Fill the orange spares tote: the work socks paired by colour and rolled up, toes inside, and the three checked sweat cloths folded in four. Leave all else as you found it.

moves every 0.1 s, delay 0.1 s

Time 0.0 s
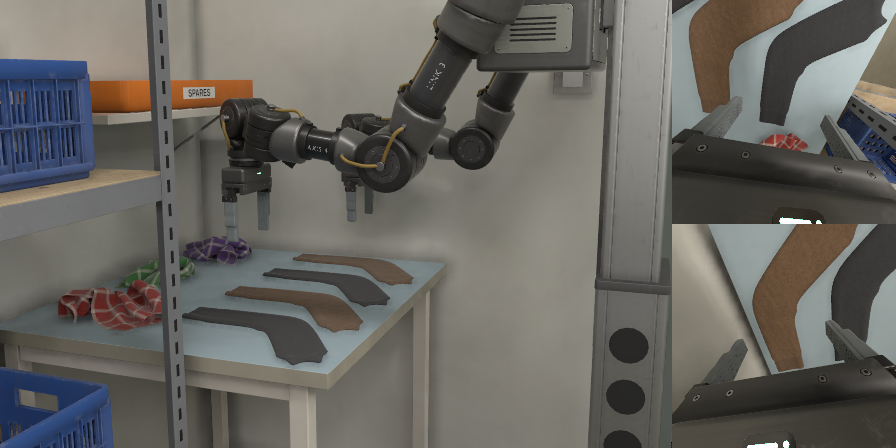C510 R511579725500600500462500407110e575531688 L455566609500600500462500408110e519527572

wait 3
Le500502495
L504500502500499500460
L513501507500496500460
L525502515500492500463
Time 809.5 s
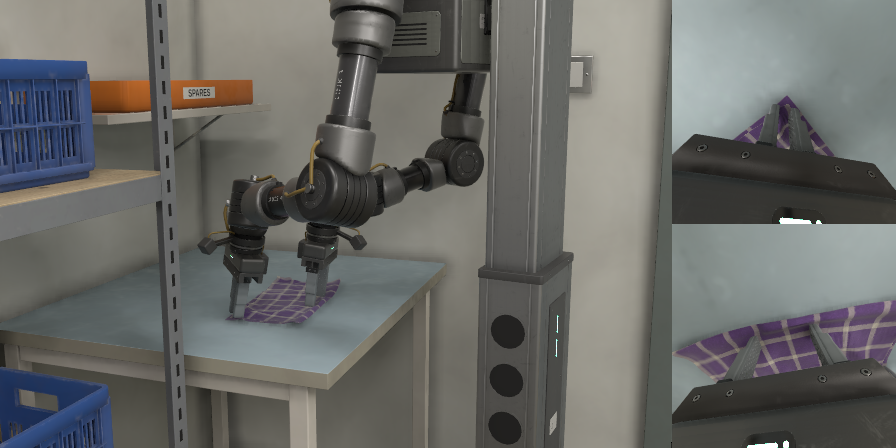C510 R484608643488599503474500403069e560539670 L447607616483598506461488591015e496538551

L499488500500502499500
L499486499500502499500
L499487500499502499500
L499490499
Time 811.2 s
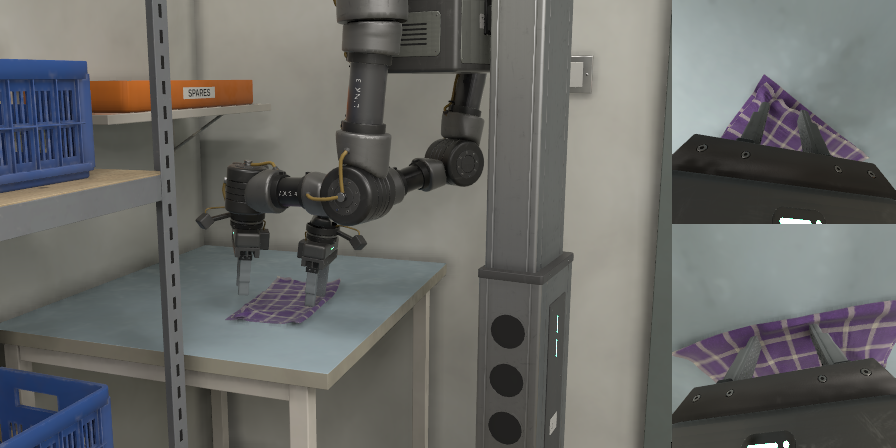C510 R484608643488599503474500403069e560539670 L450596627491599507488492599056e505541573

L509498529498516496500
L509501530497515496500
L509504532497514497500
L508505532497514497500
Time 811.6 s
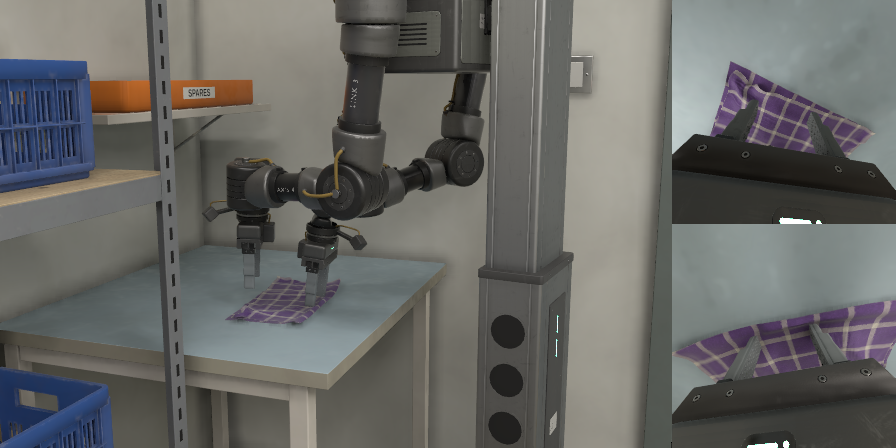C510 R484608643488599503474500403069e560539670 L454596638497600504508496600069e501540583

L508505531497514497500
L507504526497512497500
L506503519498508498500
L504502512499505499500
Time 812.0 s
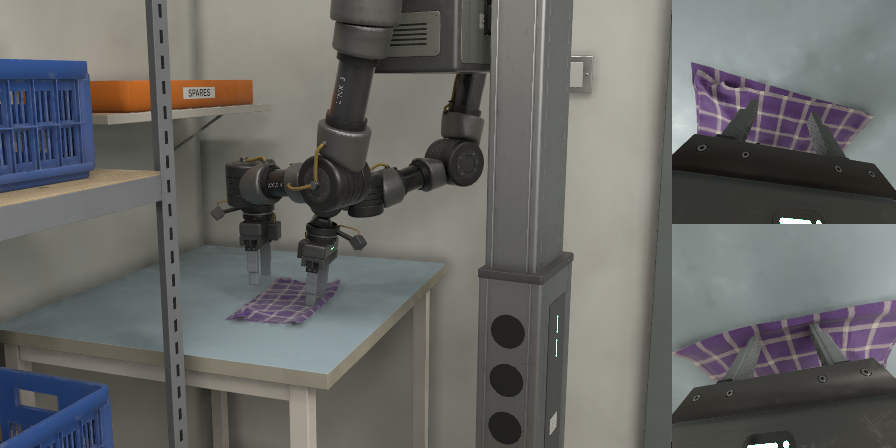C510 R484608643488599503474500403069e560539670 L456598648501600501523499597069e495538589

L502501507500503499500
L501501503
hold
hold
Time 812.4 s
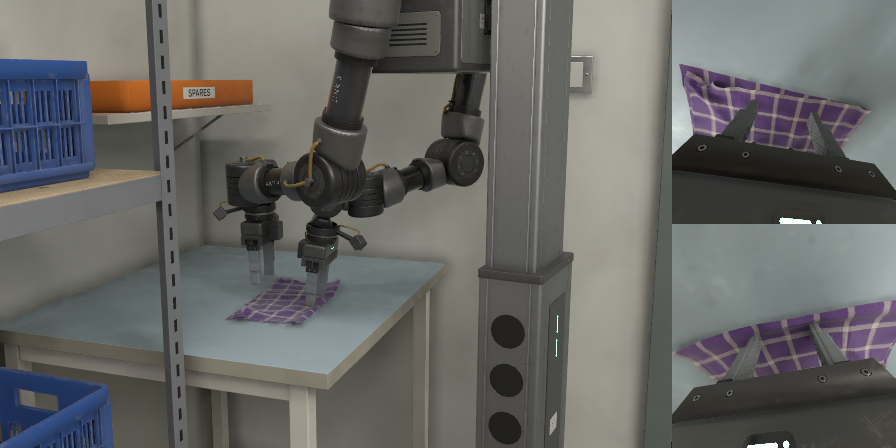C510 R484608643488599503474500403069e560539670 L457598651502600500527499596069e493537592

hold
L500503500
L500507499500499500500
L500511498
L500514498500498500500
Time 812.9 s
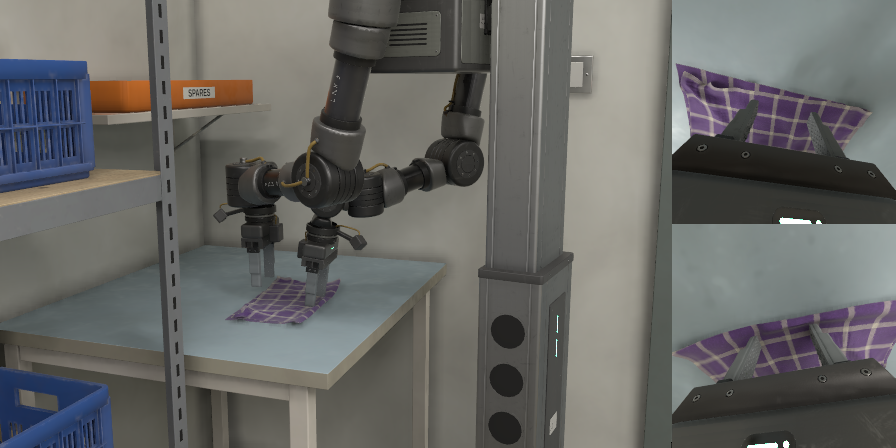C510 R484608643488599503474500403069e560539670 L457601650502600500526499597069e491537590

L500516498
L501517498500498500500
L501514499
L500510500
